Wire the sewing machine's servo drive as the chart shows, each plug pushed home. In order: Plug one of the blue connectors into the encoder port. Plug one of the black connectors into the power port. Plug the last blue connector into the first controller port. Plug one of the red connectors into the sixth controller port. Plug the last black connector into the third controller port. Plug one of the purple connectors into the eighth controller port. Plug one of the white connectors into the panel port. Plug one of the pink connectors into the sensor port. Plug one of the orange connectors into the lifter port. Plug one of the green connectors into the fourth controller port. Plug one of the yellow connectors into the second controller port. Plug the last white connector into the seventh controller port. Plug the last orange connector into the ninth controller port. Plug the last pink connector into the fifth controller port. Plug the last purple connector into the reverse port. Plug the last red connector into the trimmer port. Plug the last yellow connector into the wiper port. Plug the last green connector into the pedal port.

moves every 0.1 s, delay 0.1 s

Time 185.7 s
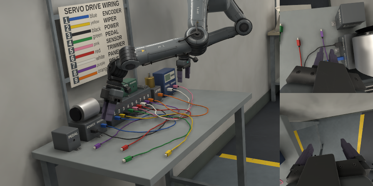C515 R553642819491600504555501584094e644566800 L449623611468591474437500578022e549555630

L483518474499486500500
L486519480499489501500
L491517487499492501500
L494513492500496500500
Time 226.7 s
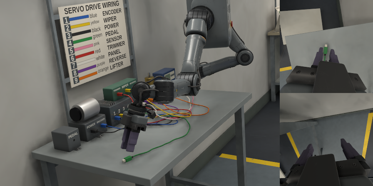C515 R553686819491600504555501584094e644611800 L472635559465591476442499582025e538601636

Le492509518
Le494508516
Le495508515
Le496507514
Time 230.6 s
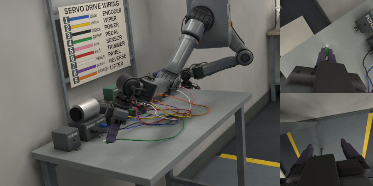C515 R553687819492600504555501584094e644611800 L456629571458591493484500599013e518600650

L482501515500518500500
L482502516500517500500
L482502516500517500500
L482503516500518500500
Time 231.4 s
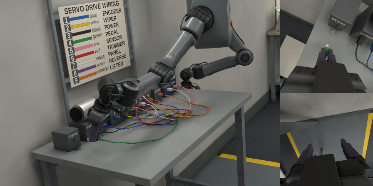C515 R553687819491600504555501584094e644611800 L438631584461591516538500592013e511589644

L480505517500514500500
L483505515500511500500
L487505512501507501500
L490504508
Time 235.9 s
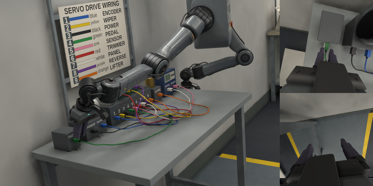C515 R553687819492600504555501584094e644611800 L424630593466591524557500582019e506577639

hold
hold
R500497500e500497501 L500497500e500497500
R500492500e500491501 L500492500e500492500
R500486500e500485500 L500486500e500486500
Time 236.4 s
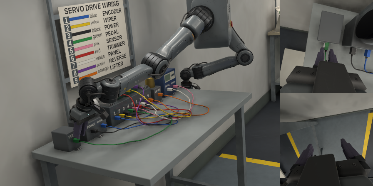C515 R553686819492600504555501584094e644611800 L424629593466591524557500582019e506576639

R500481500e500481499 L500481500e500482500
R500477500e501479500 L500477500e499480501
R500474500e501479502 L500474500e499479501
R500477500e501480502 L500477500e500479500
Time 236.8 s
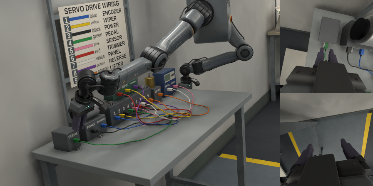C515 R553678819491600504555501584094e644603800 L424621593466591524557500582019e506569639

R500481500e500480500 L500480500e500480500
R500481500e500480500 L500481500e500480500
R500480500e500480500 L500480500e500480500
R500479500e500480500 L500479500e500480500
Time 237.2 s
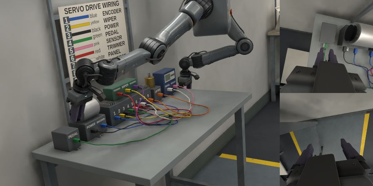C515 R553668819491600504555501584094e645594800 L424611593466591524557500582019e506560639

R500481500e500480499 L500481500e500480500
R500481500e500480499 L500482500e501480499
R500480500e500480500 L500481500e500480499
R500481499e500480500 L500480500e500481500
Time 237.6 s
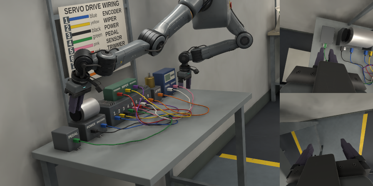C515 R553659819491600504555501584094e645585800 L424602594466591524557500582019e506550639

R500481500e500480500 L500480500e500481500
R500480500e500480500 L500480500e500481500
R500480500e500480500 L500481500e500480500
R500480500e500480500 L500480500e500480500
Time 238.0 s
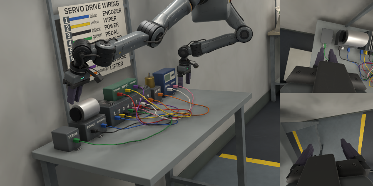C515 R553650819491600504555501584094e645576800 L424593593466591524557500582019e506542639

R500482501e500480499 L500482500e501480499
R500487500e498481498 L500487500e502481499
R500493500e499488498 L501493500e501489499
hold
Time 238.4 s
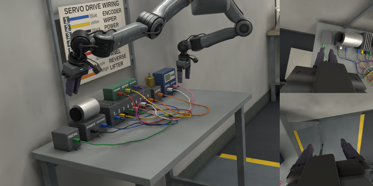C515 R553642819492600504555501584094e644567800 L424585594466591524557500582019e506533639

hold
R500499500
L499499500
hold
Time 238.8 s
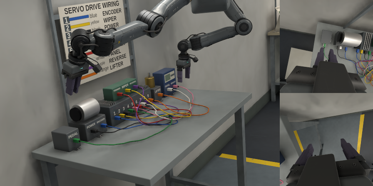C515 R553642819492600504555501584094e644566800 L424585594466591524557500582019e506532639

hold
hold
hold
hold
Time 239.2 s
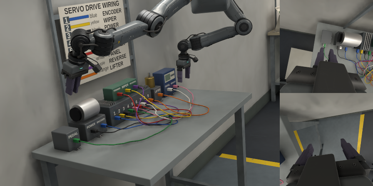C515 R553642819492600504555501584094e644566800 L424585594466591524557500582019e506532639

hold
hold
hold
hold
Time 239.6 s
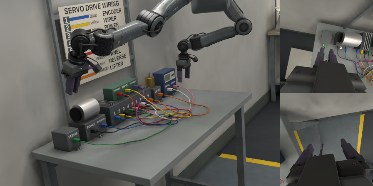C515 R553642819492600504555501584094e644566800 L424585594466591524557500582019e506532639

done
